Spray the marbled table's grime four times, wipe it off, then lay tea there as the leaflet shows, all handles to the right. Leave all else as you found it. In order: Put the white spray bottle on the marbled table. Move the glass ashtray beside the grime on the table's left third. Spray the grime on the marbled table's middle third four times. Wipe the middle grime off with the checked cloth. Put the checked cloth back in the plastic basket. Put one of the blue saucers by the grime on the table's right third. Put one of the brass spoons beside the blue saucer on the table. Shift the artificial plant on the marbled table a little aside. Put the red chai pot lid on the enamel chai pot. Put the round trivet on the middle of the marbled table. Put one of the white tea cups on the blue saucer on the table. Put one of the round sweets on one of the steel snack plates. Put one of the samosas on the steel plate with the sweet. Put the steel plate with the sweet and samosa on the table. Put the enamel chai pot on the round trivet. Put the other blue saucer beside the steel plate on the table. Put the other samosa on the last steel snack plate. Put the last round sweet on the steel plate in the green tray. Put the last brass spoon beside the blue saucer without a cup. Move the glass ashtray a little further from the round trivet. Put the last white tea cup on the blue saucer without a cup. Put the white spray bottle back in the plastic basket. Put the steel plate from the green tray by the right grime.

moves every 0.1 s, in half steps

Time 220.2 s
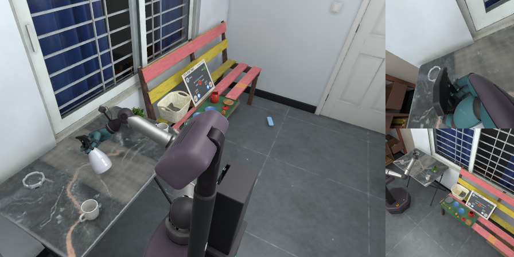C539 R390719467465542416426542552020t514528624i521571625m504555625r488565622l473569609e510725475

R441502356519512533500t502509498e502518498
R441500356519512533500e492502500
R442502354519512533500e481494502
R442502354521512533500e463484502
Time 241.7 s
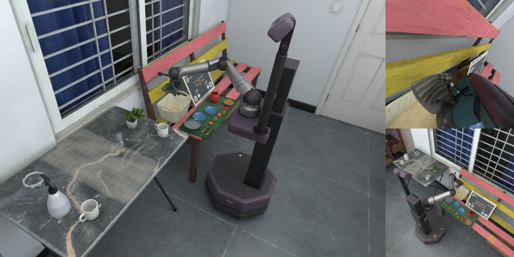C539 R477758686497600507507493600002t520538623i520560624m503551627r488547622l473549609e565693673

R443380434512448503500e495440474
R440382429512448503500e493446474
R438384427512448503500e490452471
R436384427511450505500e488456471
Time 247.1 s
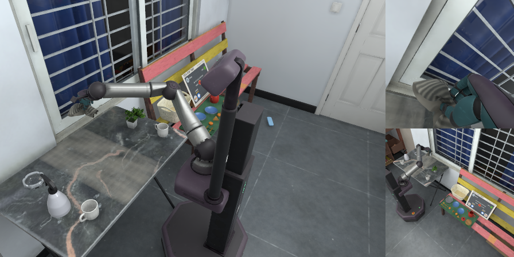C539 R369704529482597519434474570000t523540622i519561625m503550627r488547622l473549609e481674533

B505561499
B505558499
B504554500
B504550499
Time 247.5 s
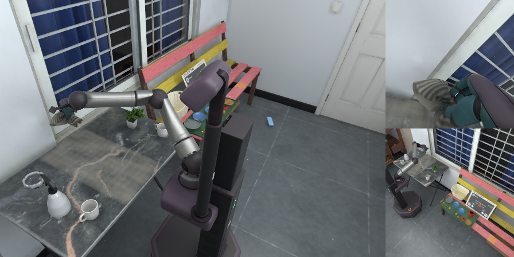C539 R355704508482597519434474571000t523540622i519561625m503550627r488547622l473549609e467674512

B504545499
B503540499
B502535500
B502530500
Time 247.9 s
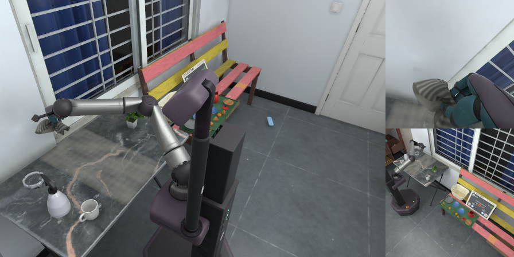C539 R347704495482597519434474571000t523540622i519561625m503550627r488547622l473549609e458674497

B502525500
B502519500
B502513500
B501507500
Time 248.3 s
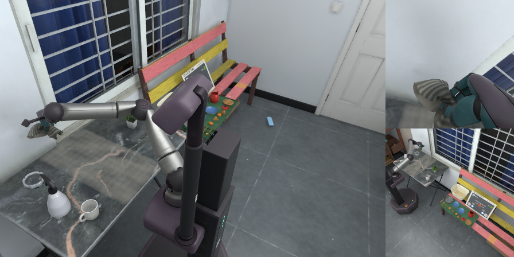C539 R341704486482597519434474571000t523540622i519561625m503550627r488547622l473549609e453674489

hold
hold
hold
hold
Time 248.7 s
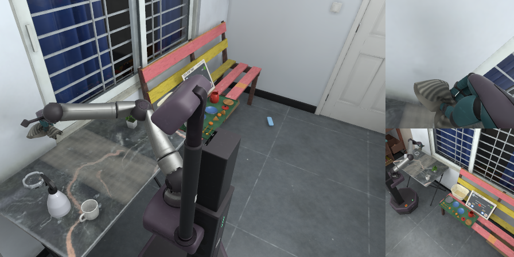C539 R341704486482597519434474571000t523540622i519561625m503550627r488547622l473549609e453674489

hold
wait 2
R502520502
R499546504
R498580508e494532517
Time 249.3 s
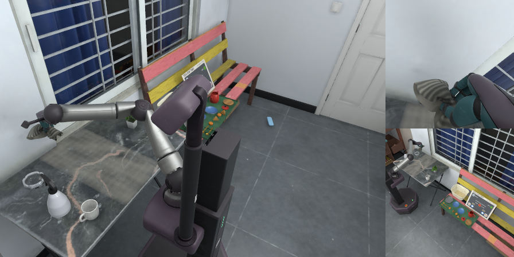C539 R341707486482597519434474571000t523540622i519561625m503550627r488547622l473549609e453675489

R496602507500502500500e491542521
R496618509e487550522
R494624507e486554519
R496628509500502500500e484556517
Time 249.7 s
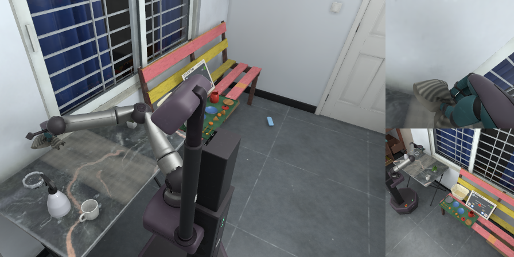C539 R340724487483597519435474571000t523540622i519561625m503550627r488547622l473549609e451682493

R496624507e482556515
R497606505e485550511
R497582503
R499552504
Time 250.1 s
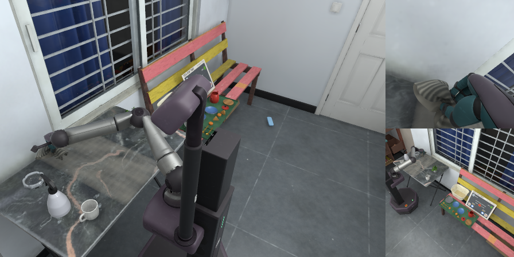C539 R339742488483597519435474572000t523540622i519561625m503550627r488547622l473549609e449690495

hold
hold
hold
hold
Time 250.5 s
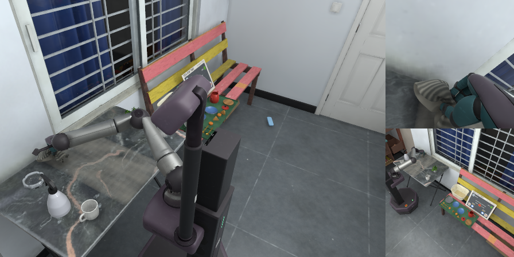C539 R338745489483597519435474572000t523540622i519561625m503550627r488547622l473549609e449691495

hold
hold
R486520507502502500500
R472542514
R468566517e469546491
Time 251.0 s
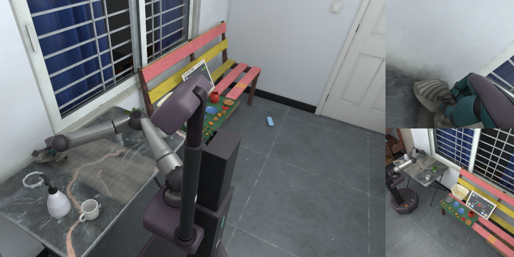C539 R336749490483597520436474572000t523540622i519561625m503550627r488547622l473549609e447693494

R477572522502502500500e476548497
R501556541502506502500e498536510
R528530570502512502500e522518523
R550512599500518502500e544504534
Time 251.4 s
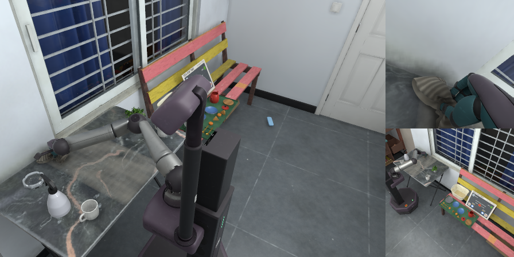C539 R335757495483596521438473573000t523540622i519561625m503549626r488547622l473549609e446698495

R564506618500522500500e553498538
R572504630500524500500e561496540
R576504637500524500500e563500540
R578504638500526500500e561504538
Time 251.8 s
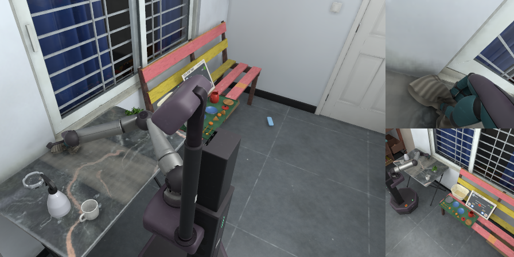C539 R345757514485596523447473580000t523540622i519561625m503549626r488547622l473549609e455697501

R578504638498526500500
R582504631498526498500
R587504615498524498500e561498528
R600504559497518497500e572486526
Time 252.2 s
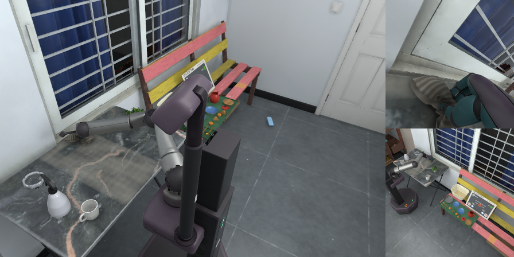C539 R359757536489596524459473587000t523540622i519561625m503549626r488547622l473549609e464697506

R600504493495510497500e575478523
R560504433497498497500e543478509
R507504393497486497500e499486496
R460504373498478498500e464496486
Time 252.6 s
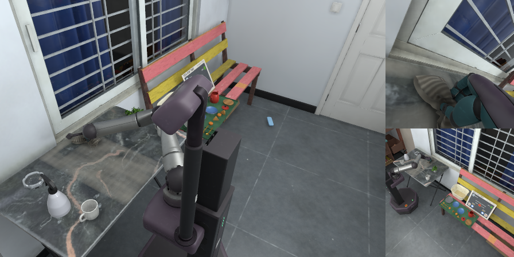C539 R367757528489597522458475587000t523540622i519561625m503549627r488547622l473549609e472694508

R438504362498474500500e443504479
R432504360498474500500e434504473
R431504358498474500500e429506468
R429504358498472500500e428508466
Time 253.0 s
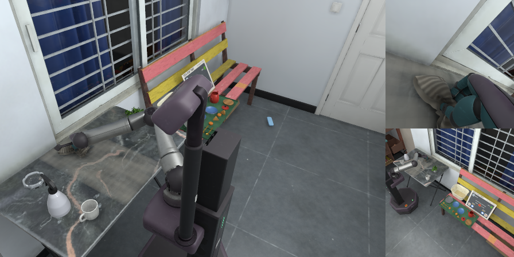C539 R356757507487597521446476581000t523540622i519561625m503549626r488547622l473549609e463694505

R433504358498472500500e428510464
R460504366498476500500e445504470
R495504380496480499500e469498481
R542504421497490497500e508490502
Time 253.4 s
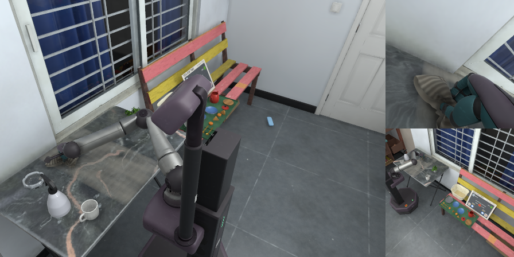C539 R350757487485597518436476573000t523541622i519561625m503549626r488547622l473549609e454694500

R576504472495500497500
R589504534497512497500
R588504585497520497500e576490535
R583504616498526498500e582494536
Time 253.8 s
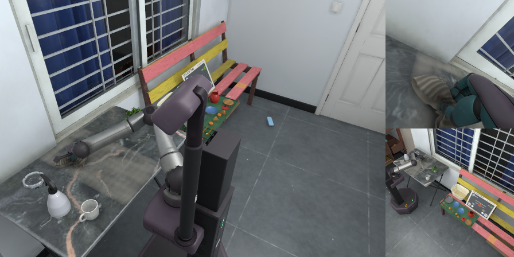C539 R361757489486597518439478576000t523540622i519561625m503549626r488547622l473549609e462691503

R580504630498528500500e583500534
R579504634498530500500e580498530
R579504636500530500500e576498525
R578504638500530498500e573498520
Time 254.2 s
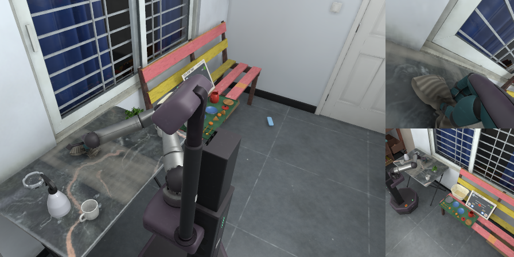C539 R374757512489598519453478586000t523540622i519561625m503549626r488547622l473549609e474691508

R580504628500528498500e572498518
R597504583497524497500e579492513
R607504525495518497500e582486510
R576504459495504497500
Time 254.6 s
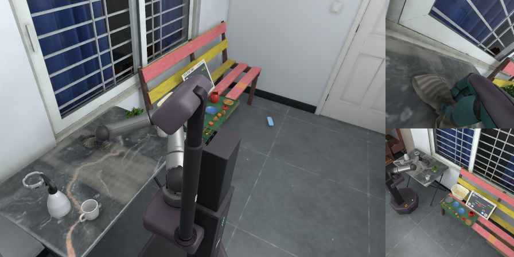C539 R388757524493598519463480591000t523540622i519561625m503549626r488547622l473549609e486689510

R531504413497490497500
R481504381498478498500e467494493
R453504367498472500500e439500489
R436504361498470500500e423506487
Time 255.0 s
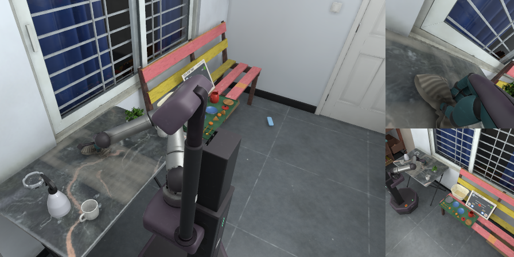C539 R386757507491598517454481587000t523540622i519561625m503549626r488547622l473549609e485687510

R430504360498468500500e414506481
R428504359498468500500e411510478
R433504358498468500500e408510472
R447504359498470500500e416508471
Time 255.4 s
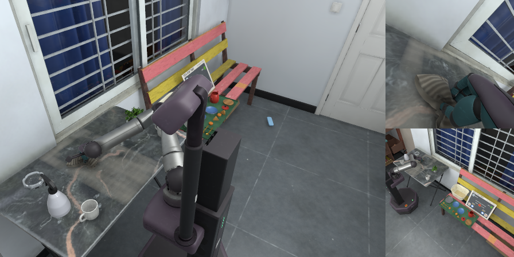C539 R375757486489598515440481578000t523541622i519561625m503549626r488547622l473549609e472688506

R469504368498472498500e432504473
R519504396497480497500e474498488
R565504436495492497500e518490504
R589504503495508497500e559488519
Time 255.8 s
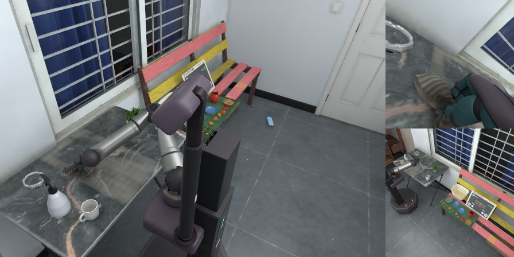C539 R375757472488598513433482572000t523541622i519561625m503549626r488547622l473549609e466688504

R592504565497520497500e584490527
R585504607498528498500e600492530
R581504626498532498500e603494527
R580504632498534500500e602496520
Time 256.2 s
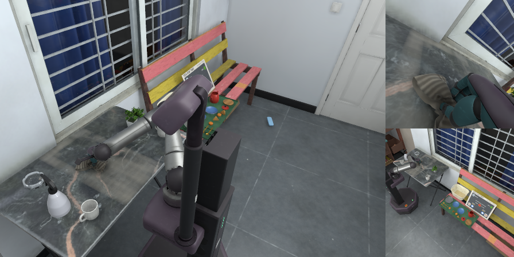C539 R390757487491599513444484581000t523541622i519561625m503549626r488547622l473549609e480686508

R579504636498536500500e599498515
R579504636500536500500e594498510
R576504637500536498500e589500507
R571504636500536498500e577504505
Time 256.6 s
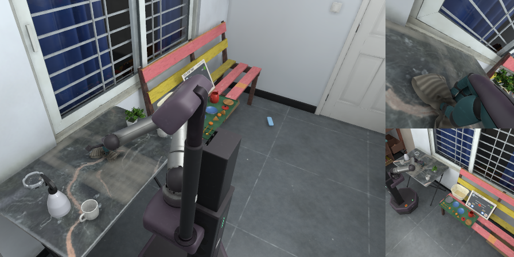C539 R401757508494599514460484590000t523541622i519561625m503549626r488547622l473549609e495685510

R554504635502532500500
R503504619504522501500
R445504601506510501500e461522508
R400504585508500502500e423530508
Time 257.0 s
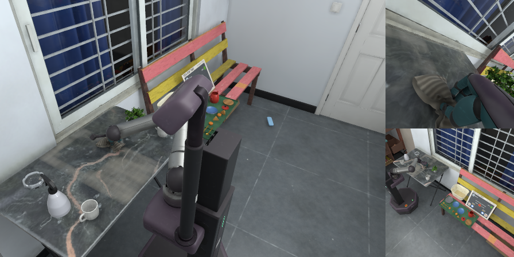C539 R401757526495598517470482594000t523541622i519561625m503549626r488547622l473549609e499687510

R377504575509496504500e405538506
R370504572509494504500e396538500
R366504571509494504500e393542495
R366504571509494504500e390544488
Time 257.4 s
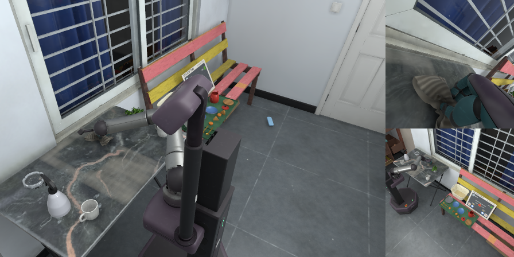C539 R381757538493598521468478592000t523541622i519561625m503549626r488547622l473549609e484692511

R364504571509492504500e387546482
R364504571509492504500e385546473
R366504563509492504500e385548465
R376504524509490504500e396540461
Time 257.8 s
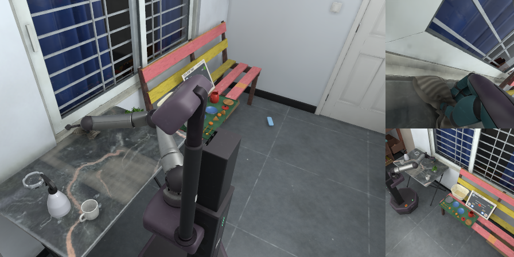C539 R362757548491597524465474590000t523541622i519561625m503549626r488547622l473549609e466699507

R393504485507486504500e416530463
R425502467e442520473
hold
hold
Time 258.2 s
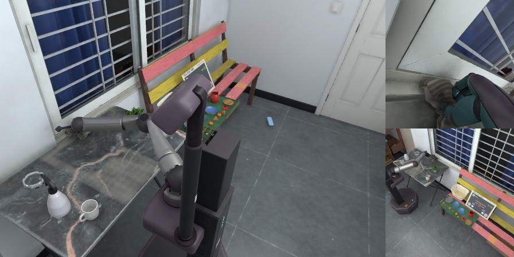C539 R348757546489596527460471587000t523541622i519561625m503549626r488547622l473549609e455702503

hold
R497504495
hold
R497504493500498500500
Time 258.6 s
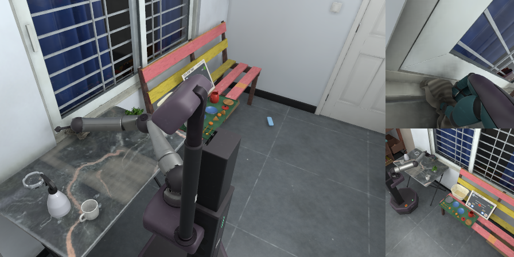C539 R347757546488596527460471587000t523541622i519561625m503549626r488547622l473549609e455703502

R481504463500492500500
R459502424500486500500
R441502387500480500500e462500475
R431504368500478500500e453506469
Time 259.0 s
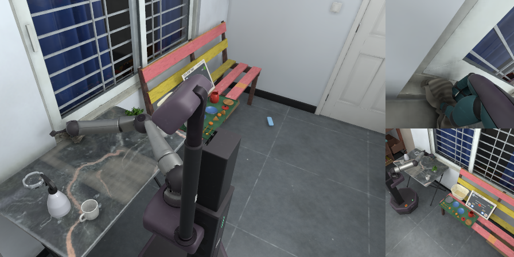C539 R341757535486596526454470584000t523541622i519561625m503549626r488547622l473549609e452702501

R428504361500478500500e449504462
R428504359498478500500e445508459
R428502359498476500500
R428504359498476502500
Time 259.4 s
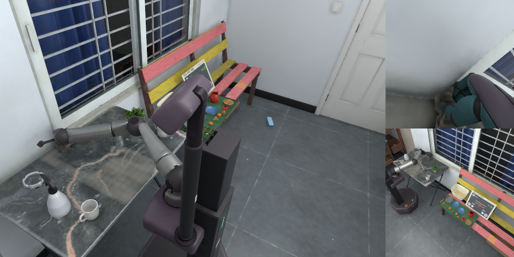C539 R332757517485596525446470579000t524542622i516561624m503548626r488547622l473549609e445702495

R430504350498474502500t496527486e445506451
R434504342498472500500e449504452
R491504371497480497500e485494484
R551502397495486497500e525478518
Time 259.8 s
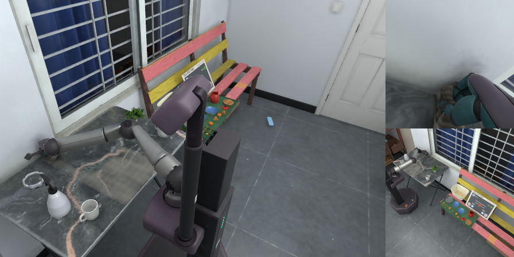C539 R323757496481596522437471572000t526543621i518561625m503547625r488547622l473549609e438702489

R603502414493492494500e553466540
R629502426493494492500e569462550
R637504426492494492500e570464546
R639504424492494492500e567464539
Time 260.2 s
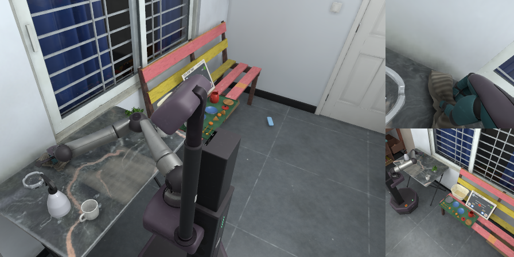C539 R342757482483597518433475570000t526543621i518561625m503547625r488547622l473549609e447696495

R640504422492494492500e564468534
R640504422492494490500e561470530
R639504424492494490500e558476527
R639504426494494490500e553476522
